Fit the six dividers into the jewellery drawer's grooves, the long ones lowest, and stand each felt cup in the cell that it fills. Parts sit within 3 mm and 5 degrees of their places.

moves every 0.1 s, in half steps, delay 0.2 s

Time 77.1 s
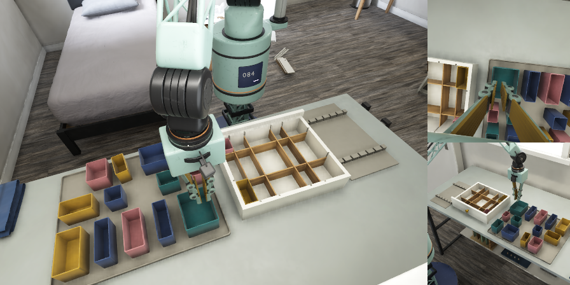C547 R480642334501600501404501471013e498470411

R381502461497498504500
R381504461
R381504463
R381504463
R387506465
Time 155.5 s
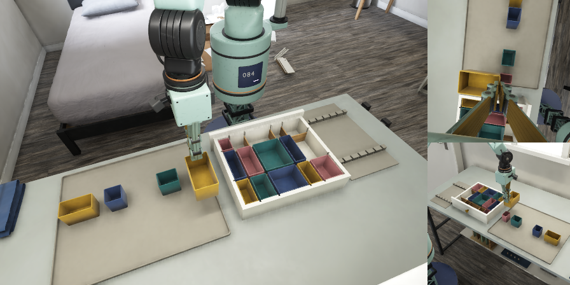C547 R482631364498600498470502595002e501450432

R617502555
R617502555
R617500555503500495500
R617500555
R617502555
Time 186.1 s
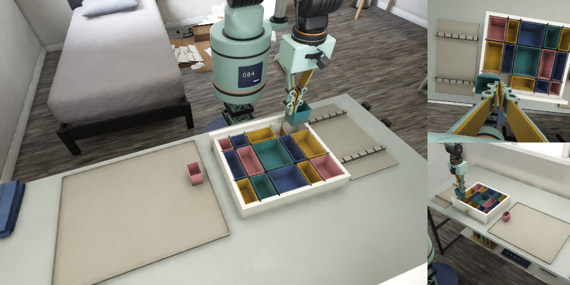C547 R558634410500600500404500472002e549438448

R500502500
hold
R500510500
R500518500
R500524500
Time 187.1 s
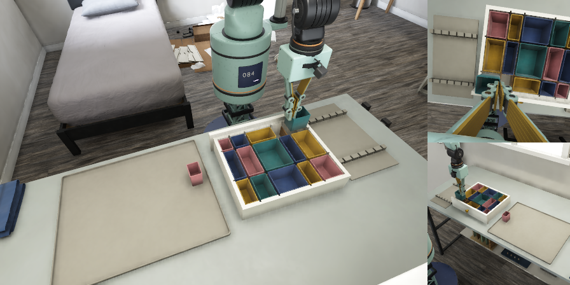C547 R559643410501600501404501471002e551445438

R500550500
R500540500
R500526500
R500518500500500500510
R500508500500500500507
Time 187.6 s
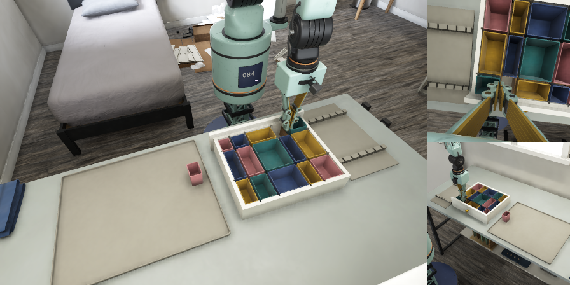C547 R559654410501600501404501472002e554453428

R500502500
hold
hold
hold
hold
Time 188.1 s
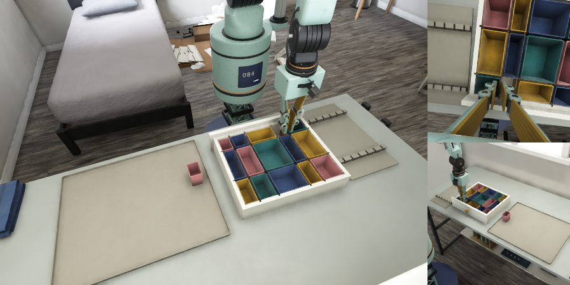C547 R559657410501600500404501472013e554455425

hold
R500486500
R498470498
R487446493
R470434486
R439446469
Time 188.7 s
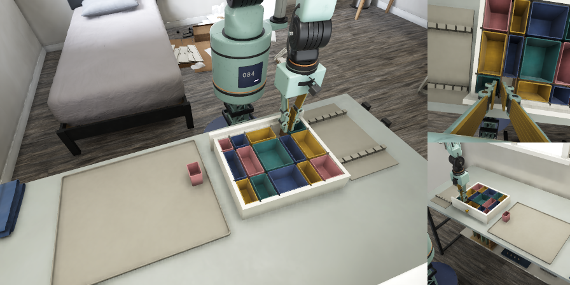C547 R558652410501600500404501472013e552450431

R410470453
R393490445
R390496447500498502500
R391500445
R391502445
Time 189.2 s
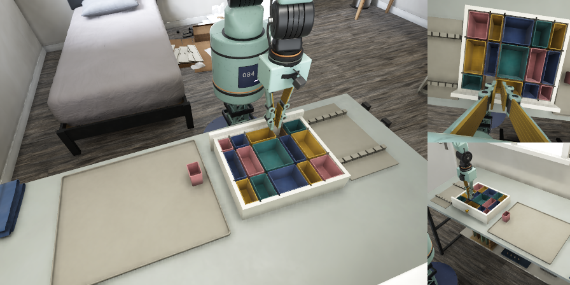C547 R541642401502600501404502471013e536445435

R390502447
R391502445499498506500
R391502443
R391502445
R393504445
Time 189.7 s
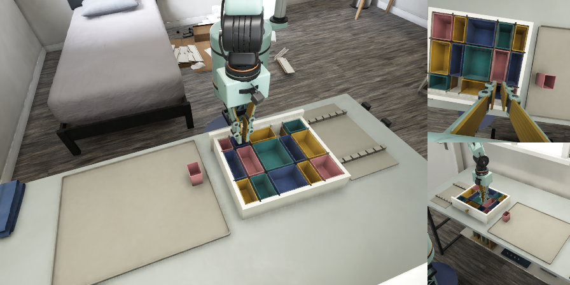C547 R509642385502600501405503470013e512449430

R396504448
R413506456497498505500
R433510468
R459514479
R478516489
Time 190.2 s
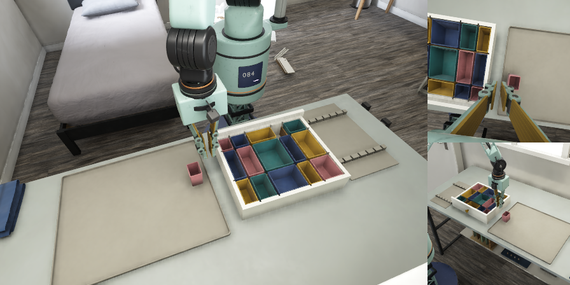C547 R483643372502600501405502469013e497456426

R493514496
hold
R500500500
hold
R500502500
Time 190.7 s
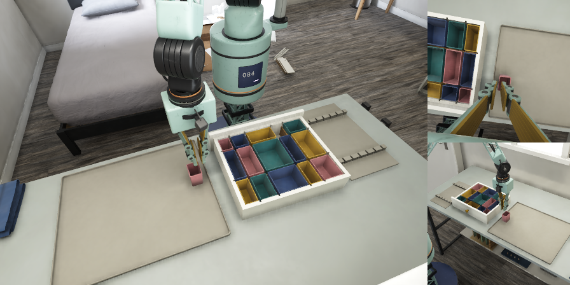C547 R479645370500600500405501469013e495458425

R500510500
R500522500500502500500
R500536500
R500542500
R500536500
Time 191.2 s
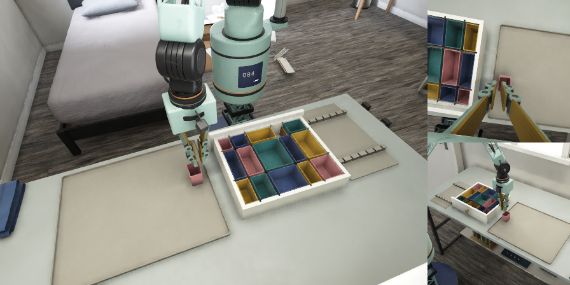C547 R479648369500600500405500469013e495460422

R500522500
R500510500
hold
hold
R500498502500500500487
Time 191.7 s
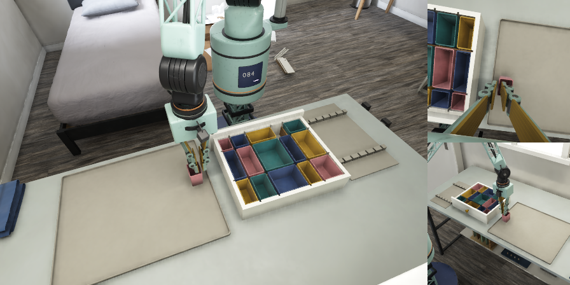C547 R479655369500600500405500470013e494464418

hold
R500500500
hold
hold
hold
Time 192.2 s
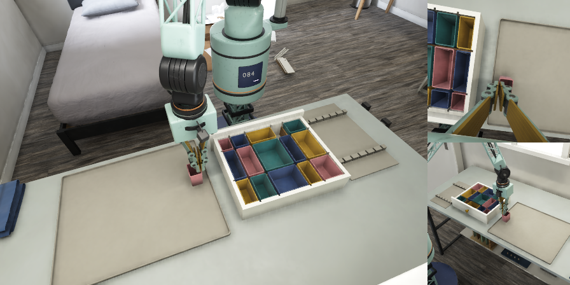C547 R479655370500600500405500470002e494464418

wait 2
R500486500
R500466500
R500432500
R505408503
R531402517
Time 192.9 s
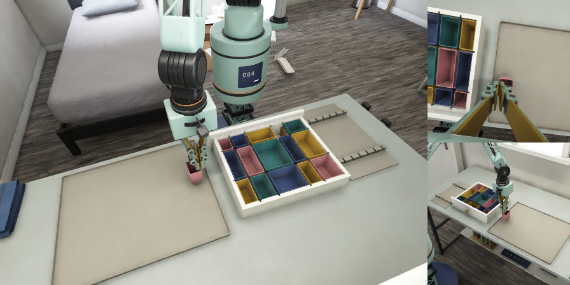C547 R479650370500600500405500470002e494462420

R561416531
R589446545
R605474554
R613494558502500498500
R614498560
